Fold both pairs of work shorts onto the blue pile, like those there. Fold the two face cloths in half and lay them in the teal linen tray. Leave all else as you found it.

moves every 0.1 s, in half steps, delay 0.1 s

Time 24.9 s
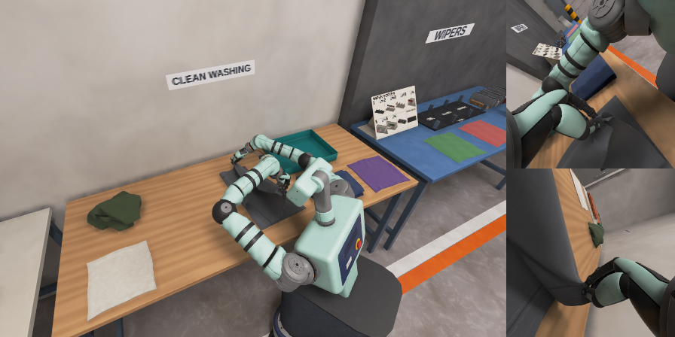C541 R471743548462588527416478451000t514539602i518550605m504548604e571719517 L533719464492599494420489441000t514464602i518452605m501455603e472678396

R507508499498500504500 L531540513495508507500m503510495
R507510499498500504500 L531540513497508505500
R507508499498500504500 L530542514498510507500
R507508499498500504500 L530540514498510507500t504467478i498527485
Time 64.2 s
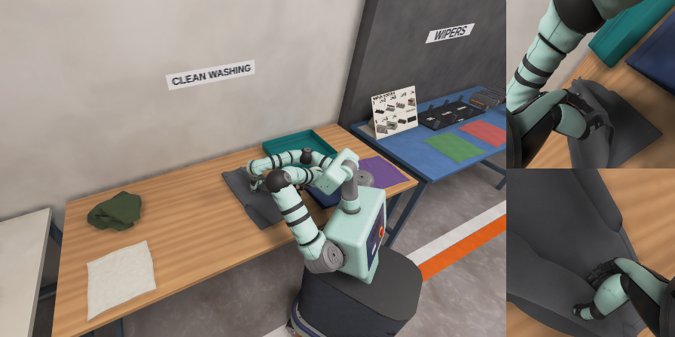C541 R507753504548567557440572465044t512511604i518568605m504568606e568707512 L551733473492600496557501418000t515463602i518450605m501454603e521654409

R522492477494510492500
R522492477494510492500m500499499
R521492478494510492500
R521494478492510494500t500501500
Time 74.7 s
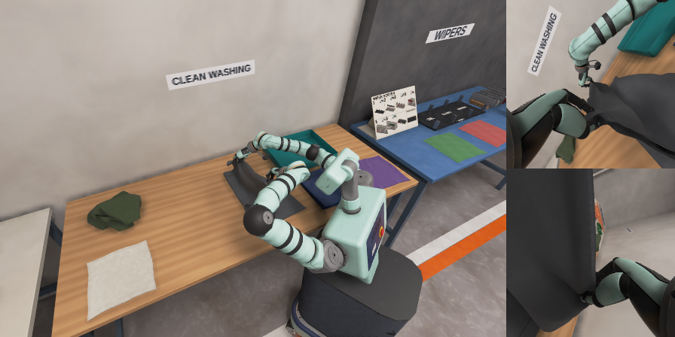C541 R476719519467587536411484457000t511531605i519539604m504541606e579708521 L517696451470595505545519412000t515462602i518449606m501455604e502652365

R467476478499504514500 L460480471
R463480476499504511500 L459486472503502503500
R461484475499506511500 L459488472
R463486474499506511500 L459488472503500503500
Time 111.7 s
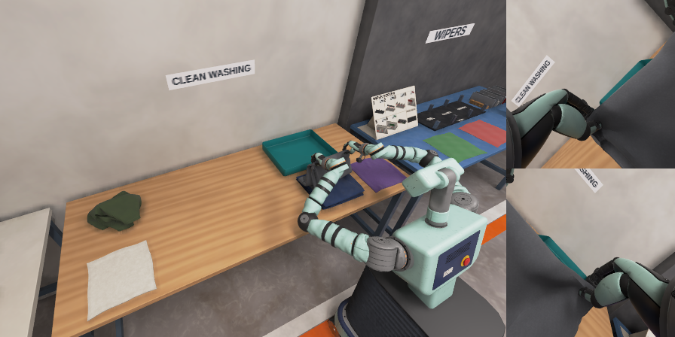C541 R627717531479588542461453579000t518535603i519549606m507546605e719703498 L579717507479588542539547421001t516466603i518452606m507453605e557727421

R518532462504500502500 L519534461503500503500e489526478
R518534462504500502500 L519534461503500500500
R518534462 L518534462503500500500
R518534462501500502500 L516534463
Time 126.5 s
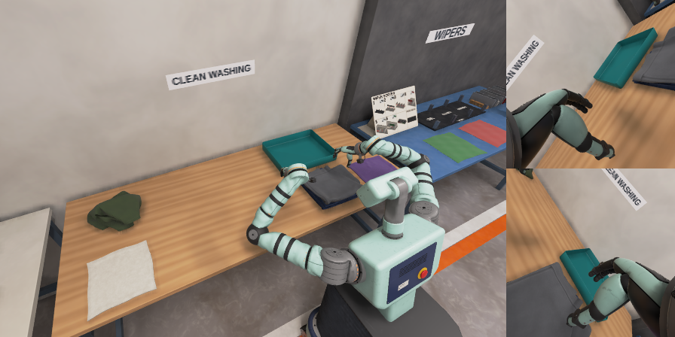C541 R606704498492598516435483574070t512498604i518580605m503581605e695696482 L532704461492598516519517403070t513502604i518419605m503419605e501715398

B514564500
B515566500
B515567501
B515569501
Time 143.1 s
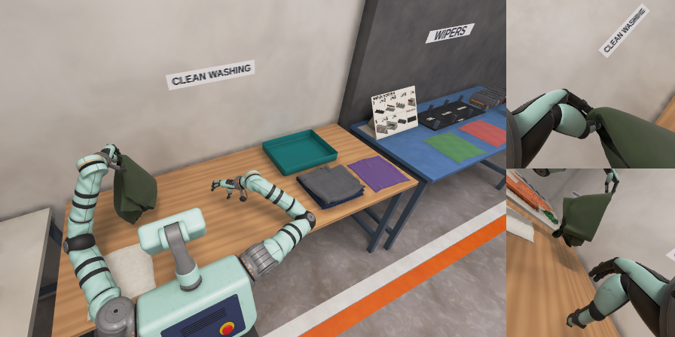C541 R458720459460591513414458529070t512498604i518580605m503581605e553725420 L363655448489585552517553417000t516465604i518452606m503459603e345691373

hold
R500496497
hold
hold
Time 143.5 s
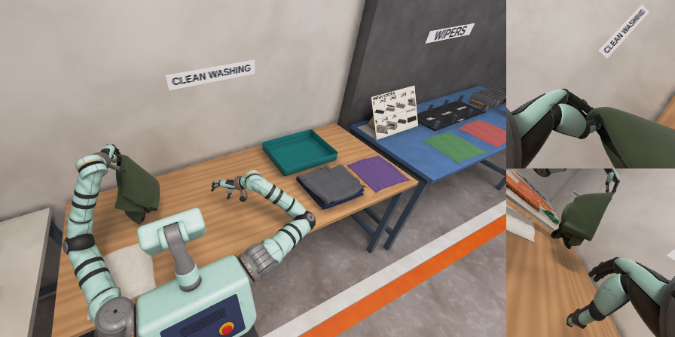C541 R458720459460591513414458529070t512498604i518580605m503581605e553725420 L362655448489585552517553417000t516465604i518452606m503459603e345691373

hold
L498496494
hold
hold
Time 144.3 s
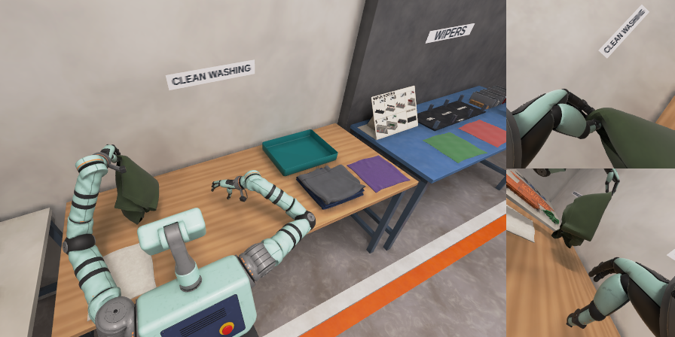C541 R458720459460591513414458529070t512498604i518580605m503581605e553725420 L362655448489585552517553417000t516465604i518452606m503459603e345691373

L510494500500500500500 B499469501
R513500503500500503500 B498458501
B498449501
B498442501
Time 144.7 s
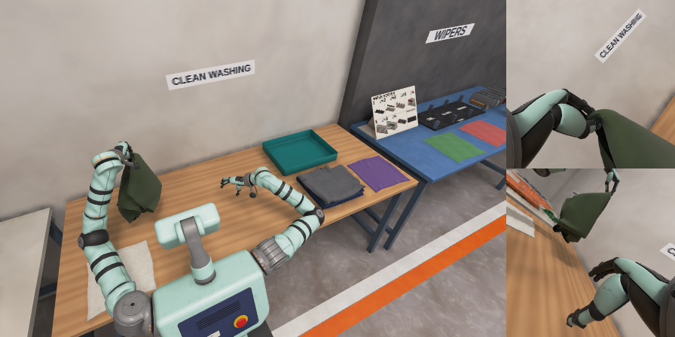C541 R471720465460591513414458529070t512498604i518580605m503581605e565725425 L376655454489585552517553417000t516465604i518452606m503459603e357690378

B497439502
B497439502
B498442501
B498447501
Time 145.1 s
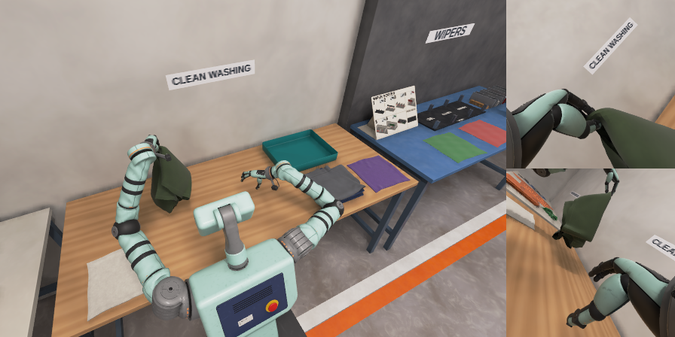C541 R496720476460591513414458528070t512498604i518580605m503581605e588725437 L401655464489585552518553417000t516465604i518452606m503459603e381691388

B498454501
B498465501
B499478501
B500490500
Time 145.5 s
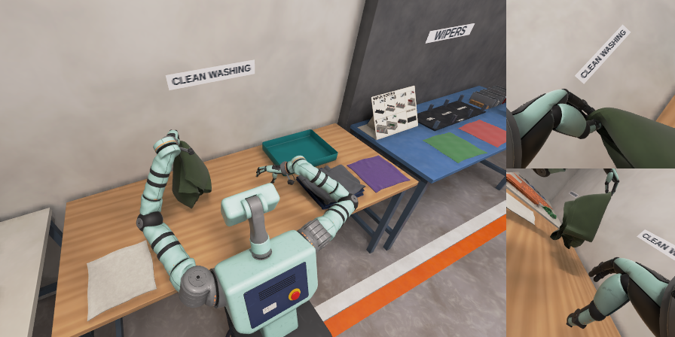C541 R512720484459590513414457528070t512498604i518580605m503581605e606725446 L418655472488585552518553417000t516465604i518452606m503459603e399691396

hold
R496496495
hold
hold
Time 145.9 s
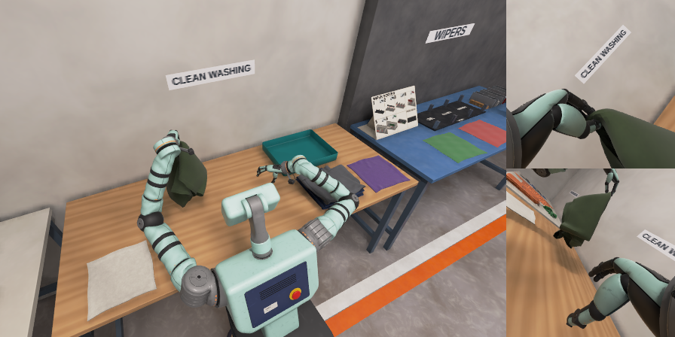C541 R512720484460591513414458528070t512498604i518580605m503581605e609725447 L417655472489585552518553417000t516465604i518452606m503459603e401691397

hold
hold
hold
hold
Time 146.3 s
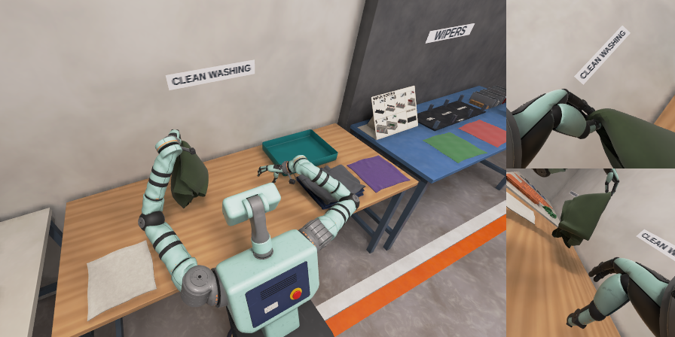C541 R513720484460591513414458528070t512498604i518580605m503581605e609725446 L418655472489585552518553417000t516465604i518452606m503459603e401691397

hold
hold
hold
hold
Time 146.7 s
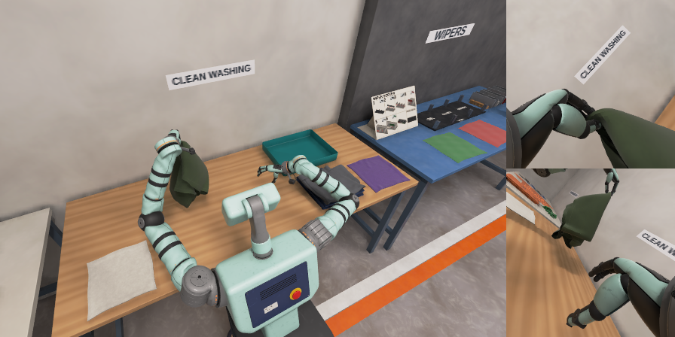C541 R513720484460591513414458528070t512498604i518580605m503581605e609725446 L418655472489585552518553417000t516465604i518452606m503459603e401691397

hold
hold
hold
hold
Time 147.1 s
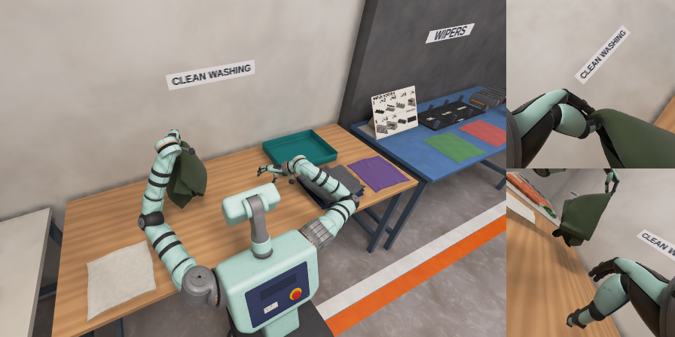C541 R513720484460591513414458528070t512498604i518580605m503581605e609725446 L418655472489585552518553417000t516465604i518452606m503459603e401691397

hold
hold
hold
hold
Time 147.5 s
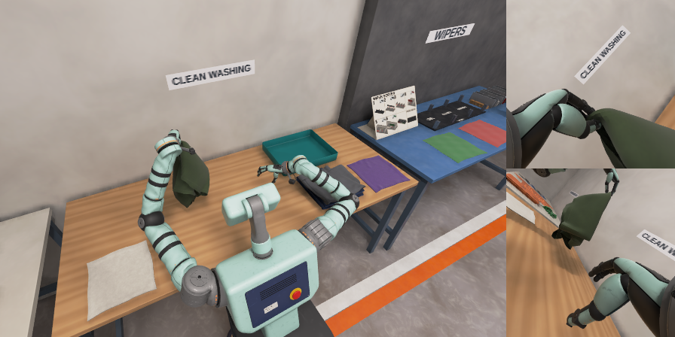C541 R513720484460591513414458528070t512498604i518580605m503581605e609725446 L418655472489585552518553417000t516465604i518452606m503459603e401691397

hold
hold
hold
hold
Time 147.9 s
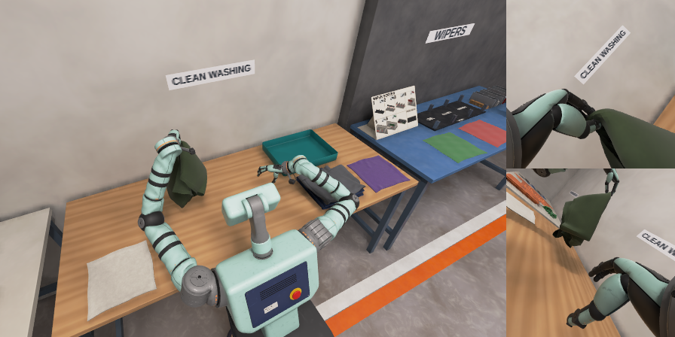C541 R513720484460591513414458528070t512498604i518580605m503581605e609725446 L418655472489585552518553417000t516465604i518452606m503459603e401691397

hold
hold
hold
hold
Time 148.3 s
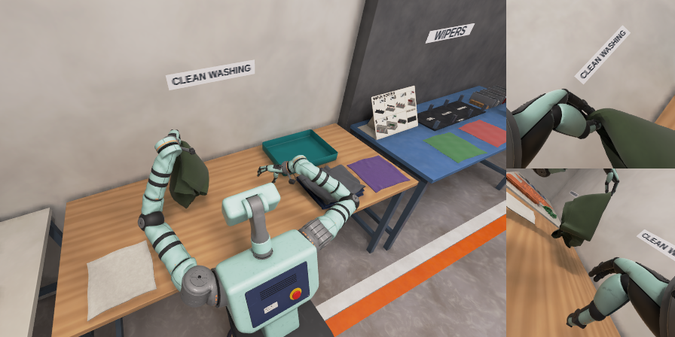C541 R513720484460591513414458528070t512498604i518580605m503581605e609725446 L418655472489585552518553417000t516465604i518452606m503459603e401691397

hold
hold
hold
hold
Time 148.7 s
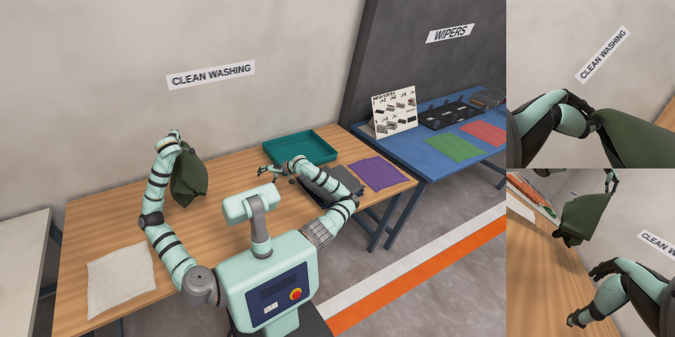C541 R513720484460591513414458528070t512498604i518580605m503581605e609725446 L418655472489585552518553417000t516465604i518452606m503459603e401691397

hold
hold
hold
hold
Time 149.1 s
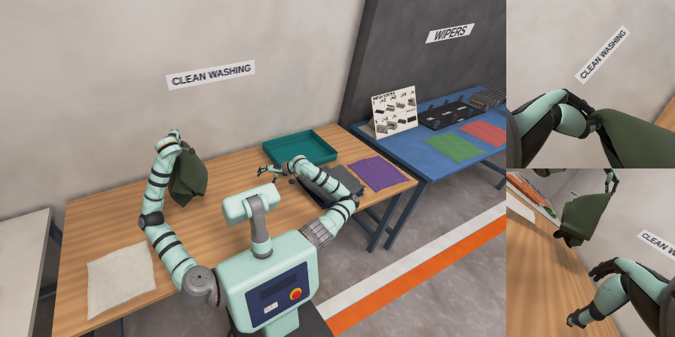C541 R513720484460591513414458528070t512498604i518580605m503581605e609725446 L418655472489585552518553417000t516465604i518452606m503459603e401691397

hold
hold
hold
hold
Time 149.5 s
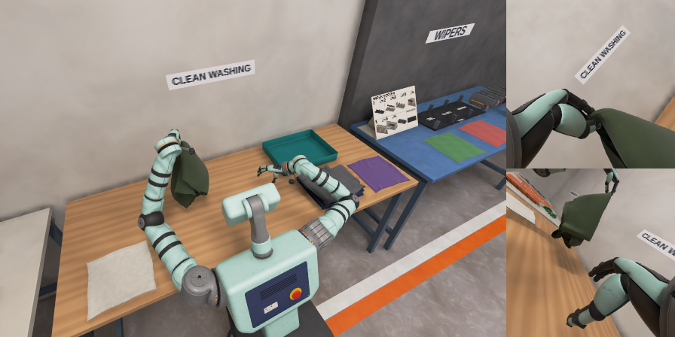C541 R513720484460591513414458528070t512498604i518580605m503581605e609725446 L418655472489585552518553417000t516465604i518452606m503459603e401691397

hold
hold
hold
hold
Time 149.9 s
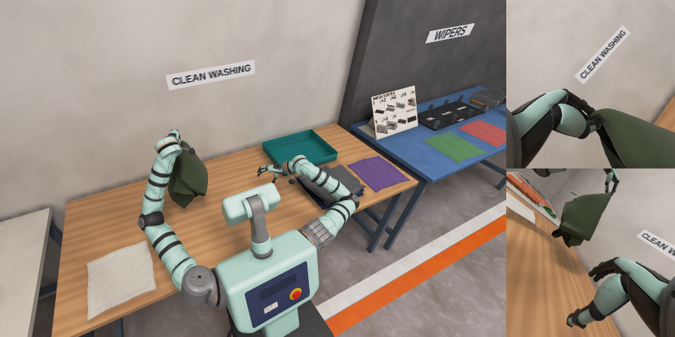C541 R513720484460591513414458528070t512498604i518580605m503581605e609725446 L418655472489585552518553417000t516465604i518452606m503459603e401691397

hold
hold
hold
hold
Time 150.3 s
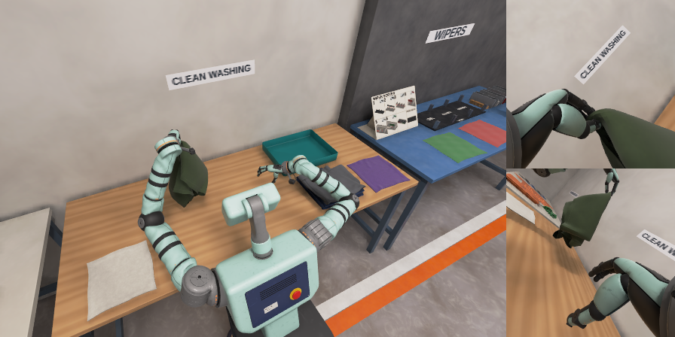C541 R513720484460591513414458528070t512498604i518580605m503581605e609725446 L418655472489585552518553417000t516465604i518452606m503459603e401691397

hold
hold
hold
hold
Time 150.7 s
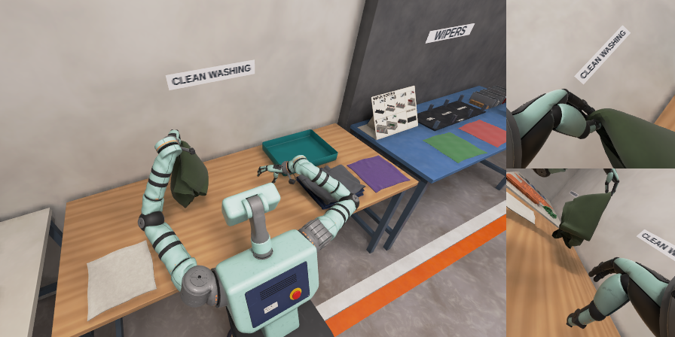C541 R513720484460591513414458528070t512498604i518580605m503581605e609725446 L418655472489585552518553417000t516465604i518452606m503459603e401691397

hold
hold
hold
hold
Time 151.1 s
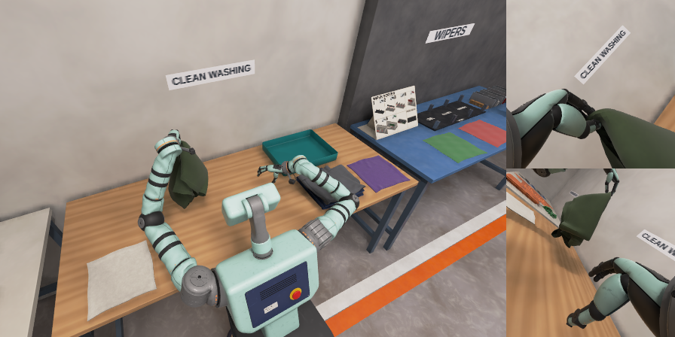C541 R513720484460591513414458528070t512498604i518580605m503581605e609725446 L418655472489585552518553417000t516465604i518452606m503459603e401691397

hold
hold
hold
hold
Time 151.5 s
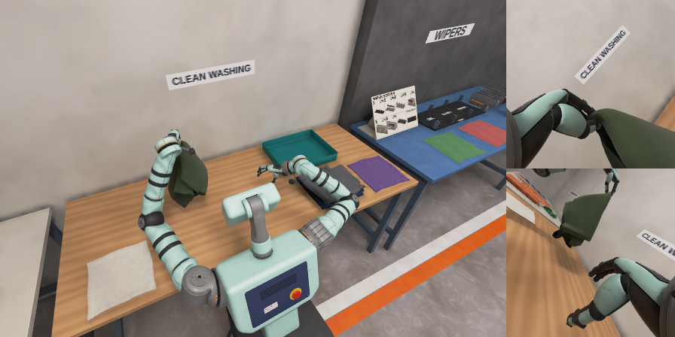C541 R513720484460591513414458528070t512498604i518580605m503581605e609725446 L418655472489585552518553417000t516465604i518452606m503459603e401691397

hold
hold
hold
hold
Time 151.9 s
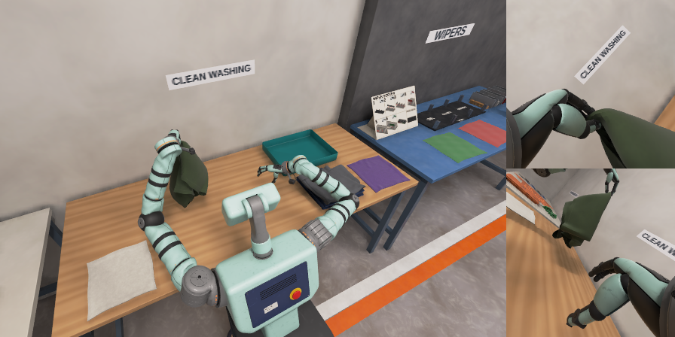C541 R513720484460591513414458528070t512498604i518580605m503581605e609725446 L418655472489585552518553417000t516465604i518452606m503459603e401691397

hold
hold
hold
hold
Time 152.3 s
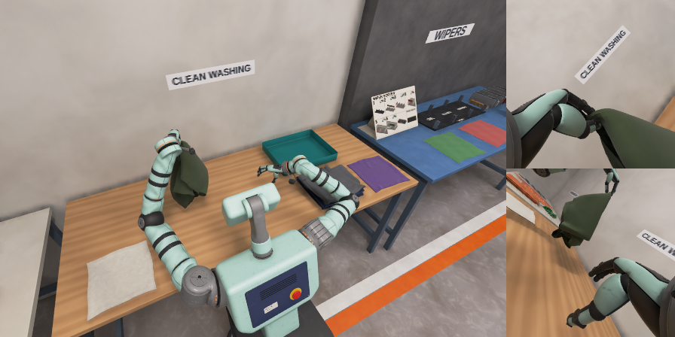C541 R513720484460591513414458528070t512498604i518580605m503581605e609725446 L418655472489585552518553417000t516465604i518452606m503459603e401691397

hold
hold
hold
hold
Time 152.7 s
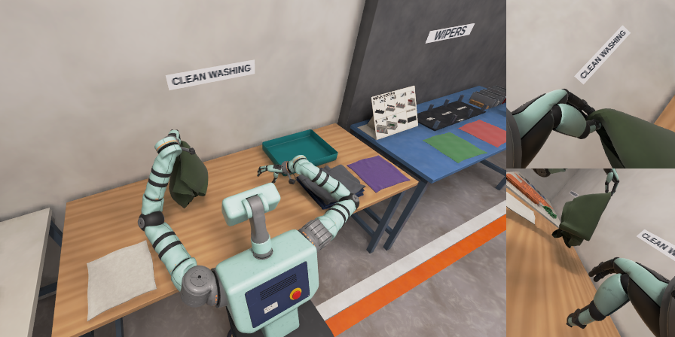C541 R513720484460591513414458528070t512498604i518580605m503581605e609725446 L418655472489585552518553417000t516465604i518452606m503459603e401691397

hold
hold
hold
hold
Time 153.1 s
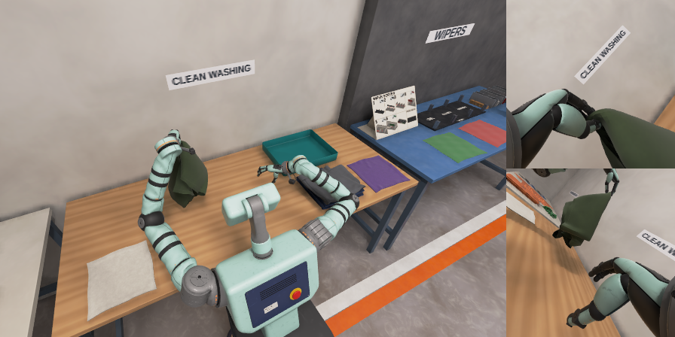C541 R513720484460591513414458528070t512498604i518580605m503581605e609725446 L418655472489585552518553417000t516465604i518452606m503459603e401691397

hold
hold
hold
hold
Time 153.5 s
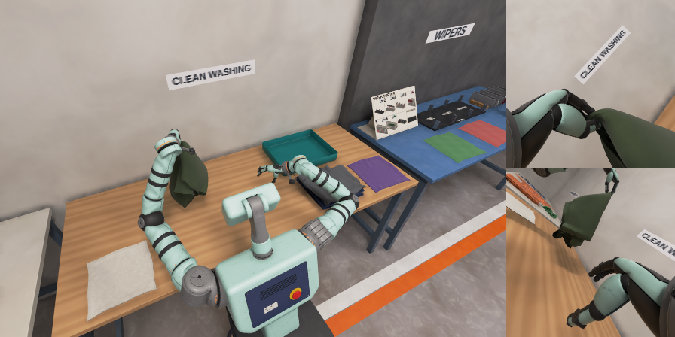C541 R513720484460591513414458528070t512498604i518580605m503581605e609725446 L418655472489585552518553417000t516465604i518452606m503459603e401691397

hold
hold
hold
hold
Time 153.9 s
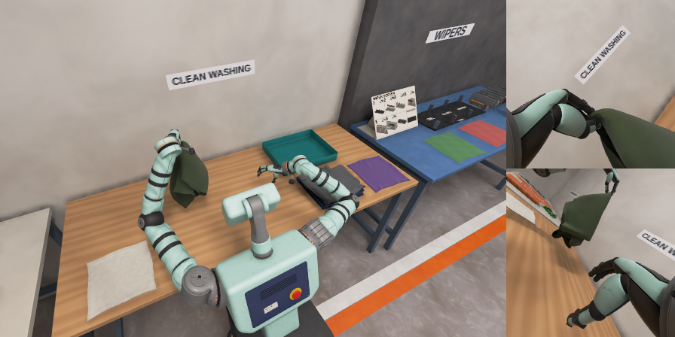C541 R513720484460591513414458528070t512498604i518580605m503581605e609725446 L418655472489585552518553417000t516465604i518452606m503459603e401691397

hold
hold
hold
hold
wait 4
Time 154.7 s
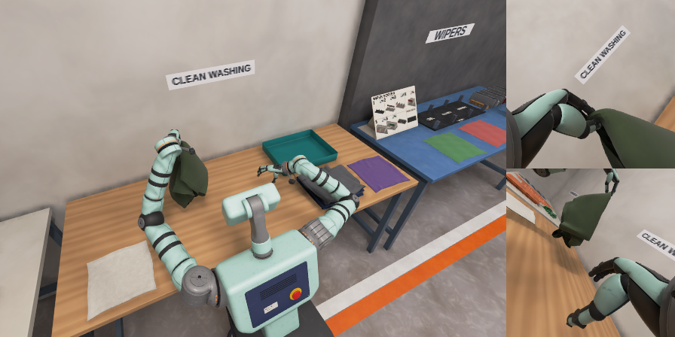C541 R513720484460591513414458528070t512498604i518580605m503581605e609725446 L418655472489585552518553417000t516465604i518452606m503459603e401691397

hold
hold
hold
hold
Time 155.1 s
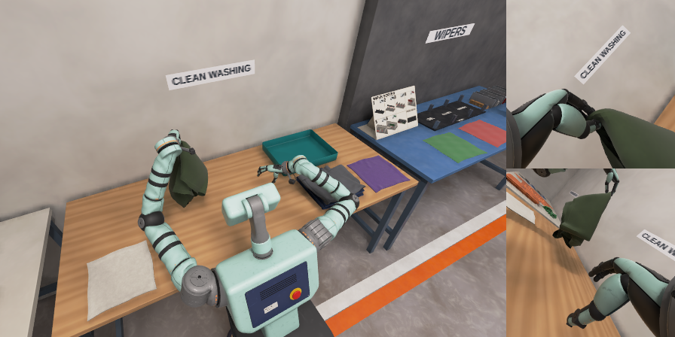C541 R513720484460591513414458528070t512498604i518580605m503581605e609725446 L418655472489585552518553417000t516465604i518452606m503459603e401691397

R492494499491504505500 L502488493503508500500
R483492501479506509500t500501500i499499500m500499500 L504482489504518499500
R480492501478508511500 L503482487506520498500
R480492501478508511500i500499500 L503482487506520498500
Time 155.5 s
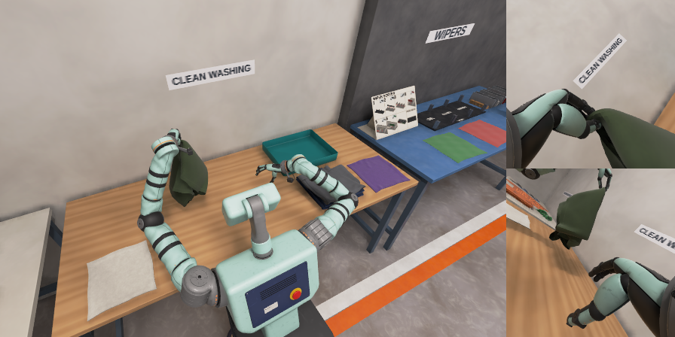C541 R510719485456590505417457535069t513499605i518580605m503580605e608725448 L419653471493584554511555417000t516465604i518452606m503460602e401691397

R480490501478508511500t500505500i500496500m500498500 L505480488506520498500
R480492501478508511500t500501500i500499500m500499500 L505480488506520498500
R481494502476508512500t500505500i500496500m500498500 L504480489503520497500
R481492502476508512500t500499500i500500501 L502480490503520497500
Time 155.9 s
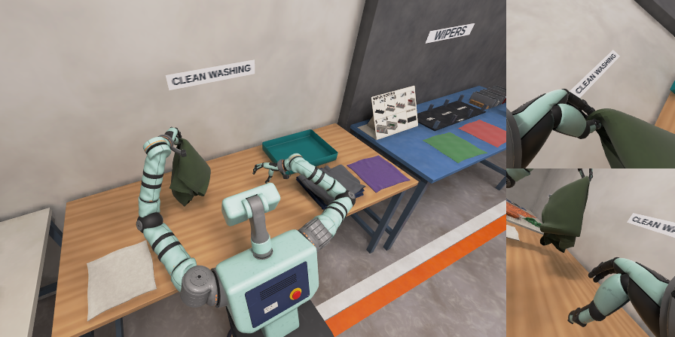C541 R506718485449586492423458548064t513501605i518578605m503579605e605724450 L420649470503581558499558418000t516465604i518451606m503460602e400692396

R480492501478508511500i501500500 L505482491506520498500
R480492501478508511500t500499500i500501500m500499500 L505482491506520498500
R480492501478508511500i500499500 L504480489506520498500
R480492501478508511500t500501500m500499500 L505480488506520498500
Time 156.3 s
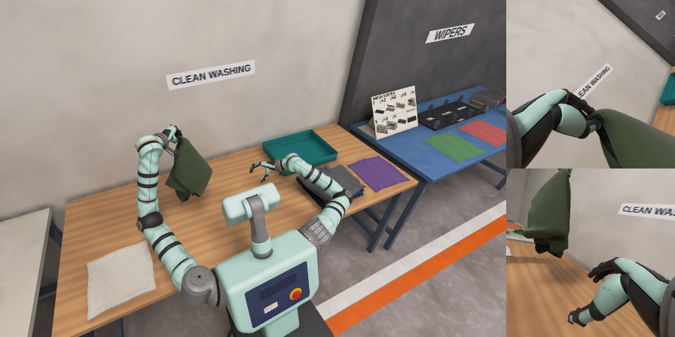C541 R501717486442579480429463560063t513501605i518577605m503577605e603725452 L421646468514579559487561422000t516465604i518451606m503460602e400691396

R482494500478508511500t500504500i500497500m500498500 L505482488504520499500
R483492501478508511500t500501500i500499500 L505482491504518499500
R481494502478508511500t500504500i500498500m500498500 L505480491506518498500
R480494501478508511500t500509500i500495500m500496500 L504480489506520498500
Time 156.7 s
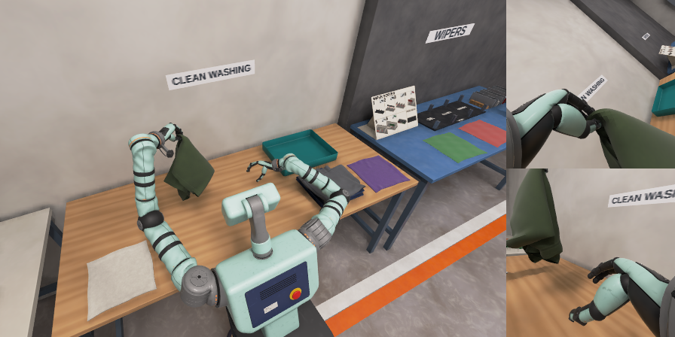C541 R496716486434568470437470571059t513504605i518575606m503575605e600726454 L423642467525577559476564427000t516465604i518451606m503460602e401690397

R480492501476508512500t500502500i500499500m500499500 L504480489506520498500
R480492501478508511500t500499500 L504482489506520498500
R482494500478508511500t500496500 L505482491504520499500
R482494500478508511500t500498500m500500501 L505480491504520499500
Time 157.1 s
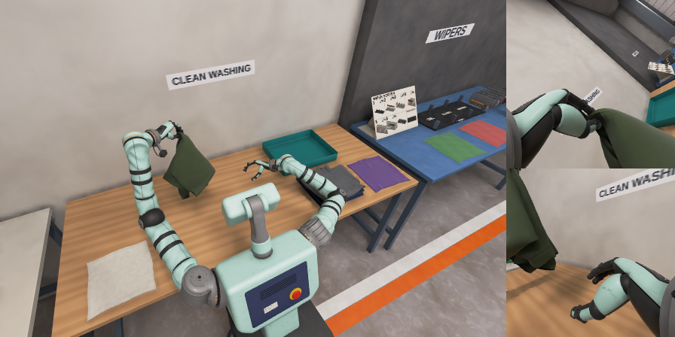C541 R491714487426556462443479580055t513506605i518574606m503574605e597727456 L424639465535574557465567434000t516465604i518451606m503460602e403688398

R482494500478508511500 L507480489506520498500
R480494501478510511500i500499500m500498500 L507482489506520498500
R480494501478510511500t500504500i500498500e481516508 L504482489506520498500
R480492498476508512500t500501500i500499500 L504480489504518499500
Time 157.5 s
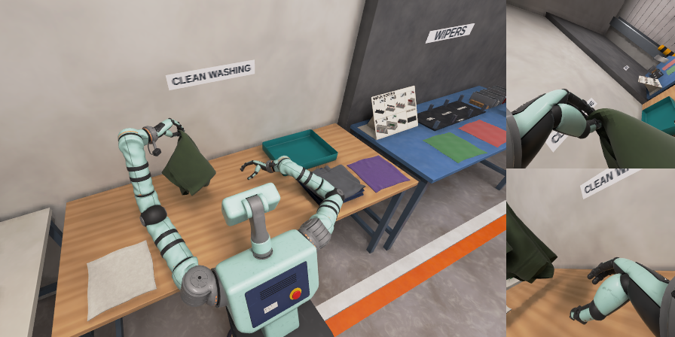C541 R487714488421545459450488586055t513506605i518573606m503573605e595727456 L426635464543572555458570442000t517465604i518451606m504461602e404686398

R480492498476508512500t500503500i500498500m500498500 L505480491504518499500
R482494500479508509500t500499500i500499500m500499500 L505482491506518498500
R489496499488504505500 L504488492504512499500
hold
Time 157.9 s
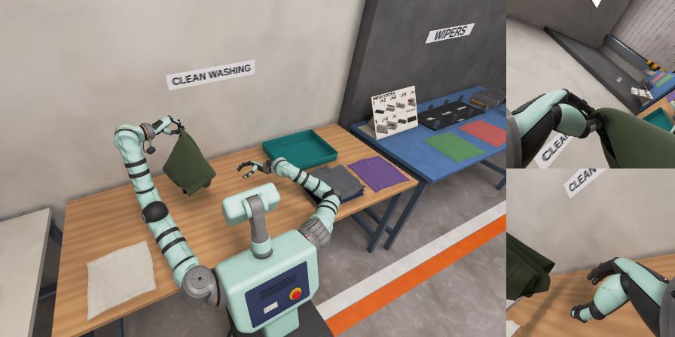C541 R482713488415532457455500589052t513507605i518572606m503572605e592730458 L427632463551569551451572451000t517465604i518451606m504461602e407682399

hold
hold
hold
hold
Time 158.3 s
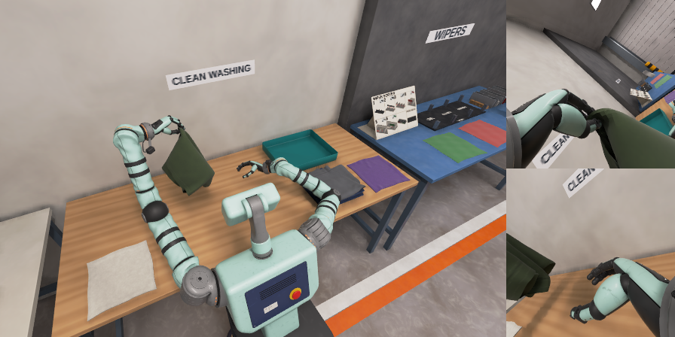C541 R482712488415532457455500589052t513507605i518572606m503572605e592730458 L427632463551569551451572451000t517465604i518451606m504461602e407681399

hold
hold
hold
hold
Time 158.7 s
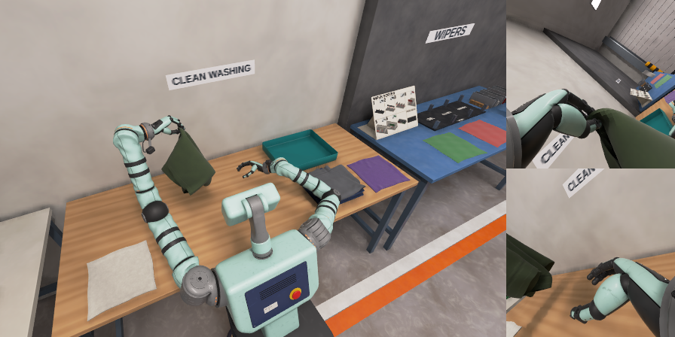C541 R482712488415532457455500589052t513507605i518572606m503572605e592730458 L427632463551569551451572451000t517465604i518451606m504461602e407681399

hold
hold
hold
hold
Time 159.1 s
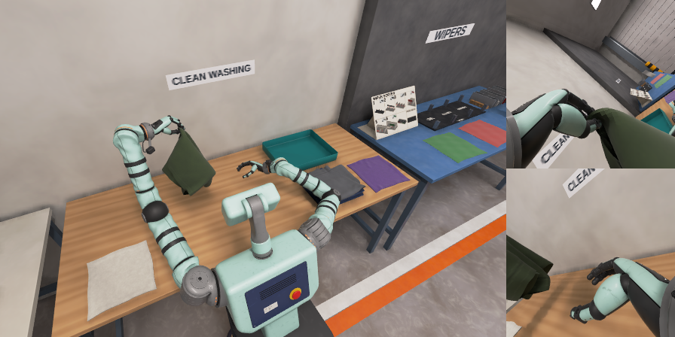C541 R482712488415532457455500589052t513507605i518572606m503572605e592730458 L427632463551569551451572451000t517465604i518451606m504461602e407681399

hold
hold
hold
hold
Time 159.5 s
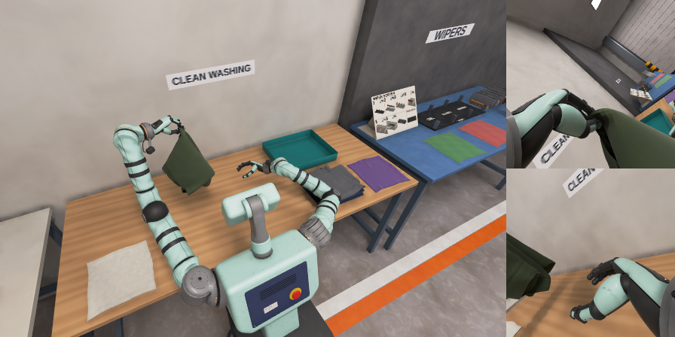C541 R482712488415532457455500589052t513507605i518572606m503572605e592730458 L427632463551569551451572451000t517465604i518451606m504461602e407681399

hold
hold
hold
hold
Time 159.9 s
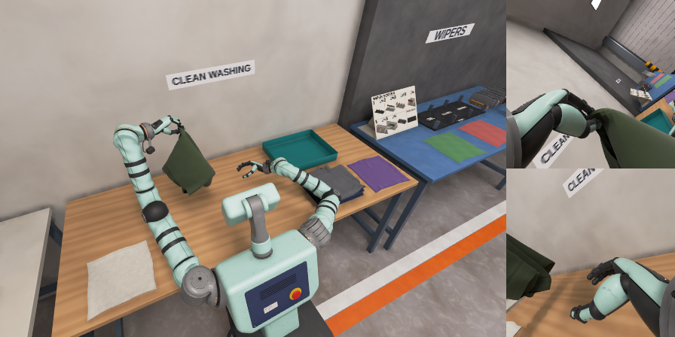C541 R482712488415532457455500589052t513507605i518572606m503572605e592730458 L427632463551569551451572451000t517465604i518451606m504461602e407681399

hold
hold
hold
hold
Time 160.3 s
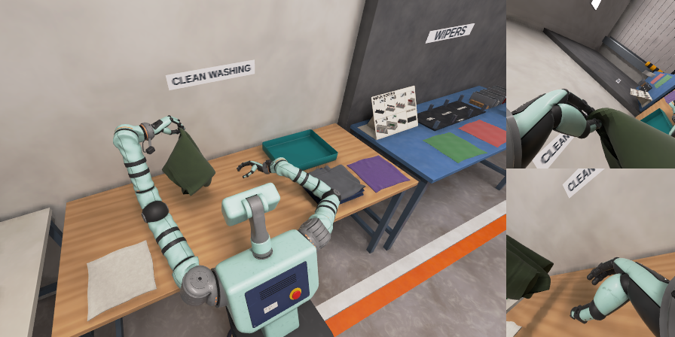C541 R482712488415532457455500589052t513507605i518572606m503572605e592730458 L427632463551569551451572451000t517465604i518451606m504461602e407681399

hold
hold
hold
hold
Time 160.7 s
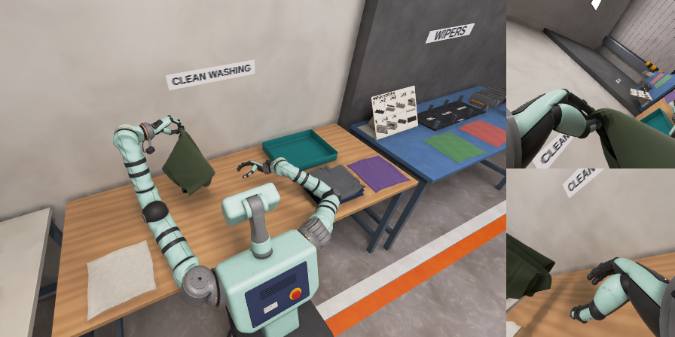C541 R482712488415532457455500589052t513507605i518572606m503572605e592730458 L427632463551569551451572451000t517465604i518451606m504461602e407681399

hold
hold
hold
hold
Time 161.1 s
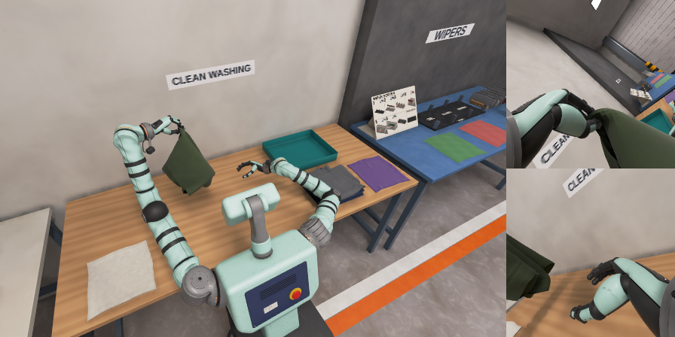C541 R482712488415532457455500589052t513507605i518572606m503572605e592730458 L427632463551569551451572451000t517465604i518451606m504461602e407681399

hold
hold
hold
hold
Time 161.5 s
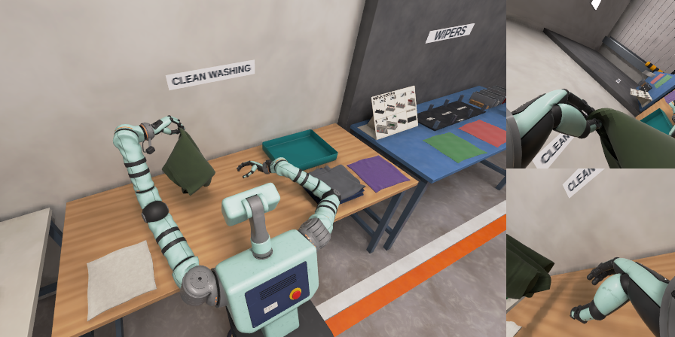C541 R482712488415532457455500589052t513507605i518572606m503572605e592730458 L427632463551569551451572451000t517465604i518451606m504461602e407681399

hold
hold
hold
hold
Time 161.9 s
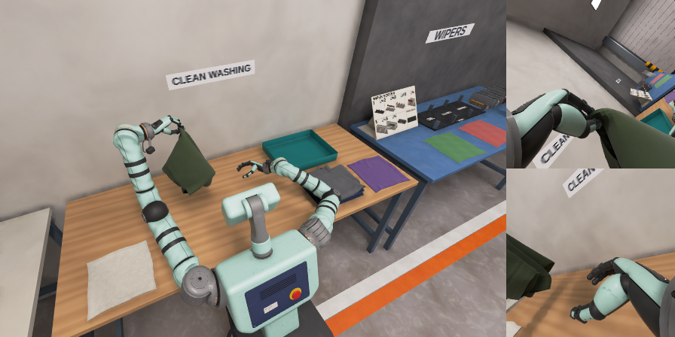C541 R482712488415532457455500589052t513507605i518572606m503572605e592730458 L427632463551569551451572451000t517465604i518451606m504461602e407681399

hold
hold
hold
R474498490i500501500m500501500
R447502486t500499500m500502500
